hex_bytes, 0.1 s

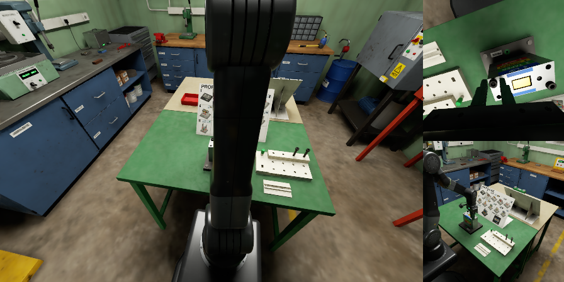R 106 532 505, 1 100 1, -93 1 38, 24. Base. Camera 1538, 0 70 71, 100 0 0

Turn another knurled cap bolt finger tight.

8048018048008007DFC92800800800
